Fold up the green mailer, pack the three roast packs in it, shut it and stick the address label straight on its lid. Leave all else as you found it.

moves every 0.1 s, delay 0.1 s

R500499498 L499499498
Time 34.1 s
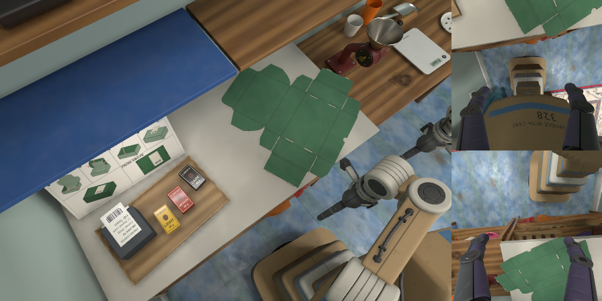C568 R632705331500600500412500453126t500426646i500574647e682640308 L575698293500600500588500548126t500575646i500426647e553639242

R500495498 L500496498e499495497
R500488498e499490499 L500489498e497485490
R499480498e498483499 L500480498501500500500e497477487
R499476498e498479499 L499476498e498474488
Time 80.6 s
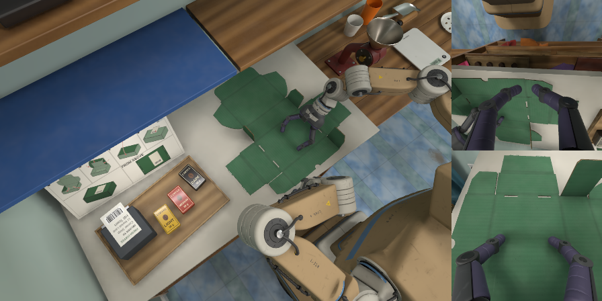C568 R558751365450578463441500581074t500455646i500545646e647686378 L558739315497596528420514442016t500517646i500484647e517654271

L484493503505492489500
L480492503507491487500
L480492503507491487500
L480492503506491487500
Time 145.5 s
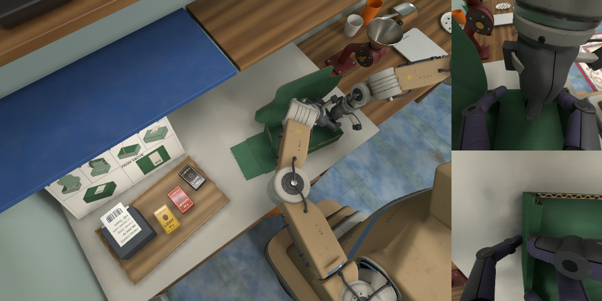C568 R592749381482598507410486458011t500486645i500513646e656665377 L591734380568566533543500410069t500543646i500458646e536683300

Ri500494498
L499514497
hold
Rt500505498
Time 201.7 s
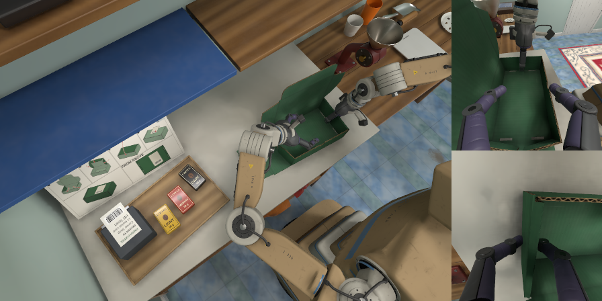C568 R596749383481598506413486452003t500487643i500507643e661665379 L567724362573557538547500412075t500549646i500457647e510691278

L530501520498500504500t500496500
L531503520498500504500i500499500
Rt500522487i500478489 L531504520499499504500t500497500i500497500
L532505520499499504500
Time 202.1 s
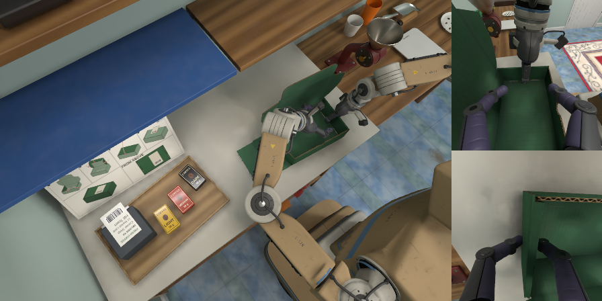C568 R596749383481598506413486452003t500487643i500507643e661665379 L580726372569562536547499412069t500545646i500459647e521687290

Rt500524486i500476488 L530506519499500503500
L526510516499500503500
L521514513
L512509507500499501500
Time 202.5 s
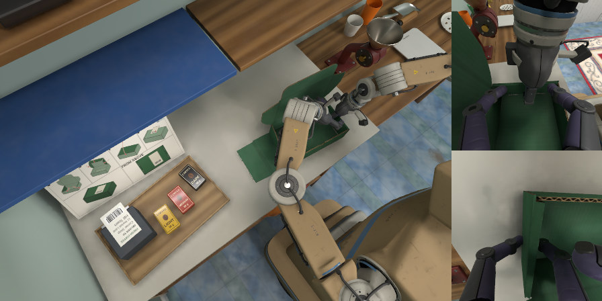C568 R596749383481598506413486452003t500488643i500507644e661665379 L592730380566566535547499412069t500543646i500457647e536685300

L505504501
hold
hold
hold
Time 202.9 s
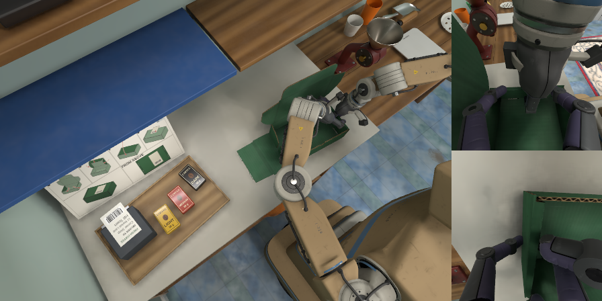C568 R596749383481598506413486452003t500488643i500507644e661665379 L594732382566567535548500412069t500543646i500457647e540686302

hold
hold
L500499497
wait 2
Rt500521488i500479491 L501500498
Rt500516492i500486496 L502502498
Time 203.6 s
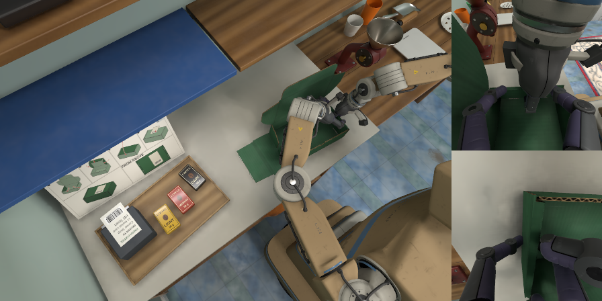C568 R596749383481598506413486452003t500488643i500507644e661665379 L594732382566567535548500412069t500543646i500457647e539686302

Rt500513494i500490498 L502502498e501499500
Rt500510495i500492498 L500502498
Rt500508497i500492497 L498503498
Rt500506497i500493497 L498504497
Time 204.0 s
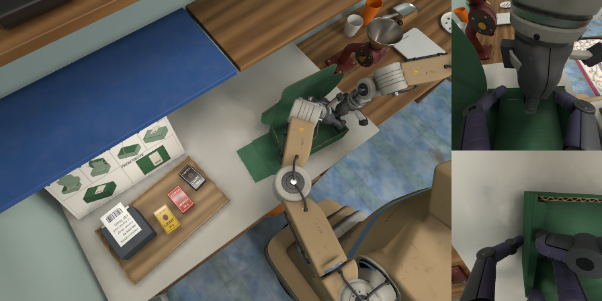C568 R596749383481598506413486452004t500489643i500509646e662665379 L594734382566567535547500412069t500543646i500457647e539686302

Rt500505498i500494498
Rt500505498i500495498
Ri500494498
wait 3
Ri500495498
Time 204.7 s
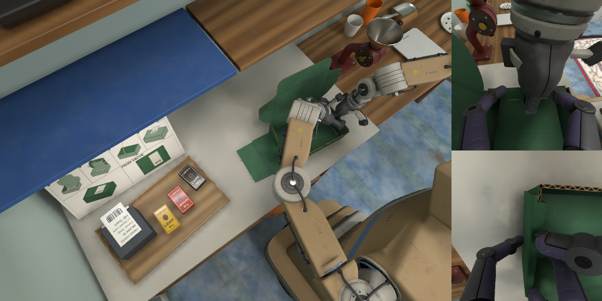C568 R596749383481598506413486452005t500488644i500510646e661665379 L594734382566566535547500412069t500543646i500457647e539686302

R499499498t500505499
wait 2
Lt500501500
hold
L497501496
L487490489501500500500
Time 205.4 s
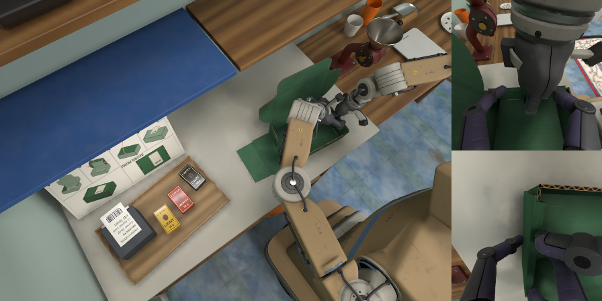C568 R596749383481598506413486452005t500488645i500510646e661665379 L594734382566566535547500412070t500544646i500457647e538686301

L476477482502500498500
L465476475502500495500
L459484469502500494500t500499500
L456490467503500494500
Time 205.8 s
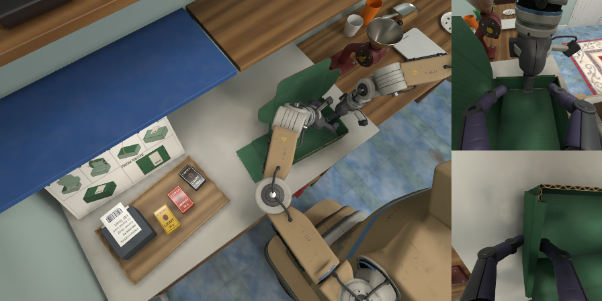C568 R596749383481598506413486452005t500488644i500510646e661665379 L583726374569562538548500412070t500544646i500457647e527686295

L454492466503501493500
L455496467504501493500e468510461
L456499466504501493500
L457502465503501492500
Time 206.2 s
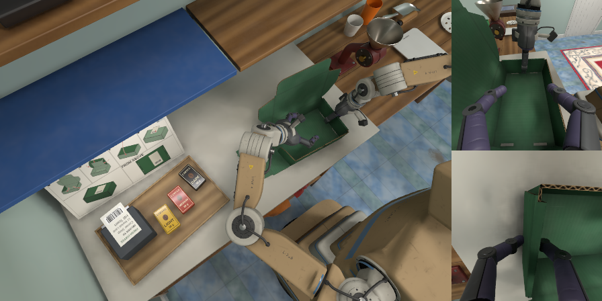C568 R596749383481598506413486452005t500488644i500510646e661665379 L563724361574553541548501412070t500543646i500457647e510692278

L457505467504501491500
L457511470505501491500
L457517475505501490500
L459525483505500489500
